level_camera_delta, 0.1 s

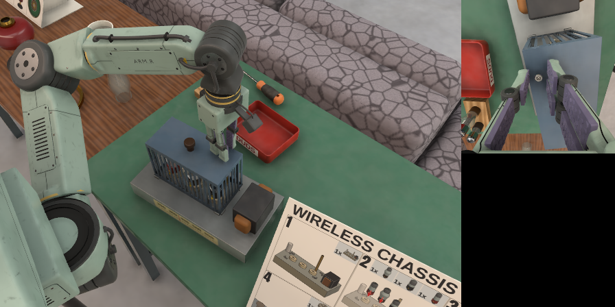R -21 634 482, 0 100 0, -69 0 -72, 22. Base. Camera 833, -1 81 59, 100 2 0

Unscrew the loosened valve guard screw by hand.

R500499500500558500500 B500500500
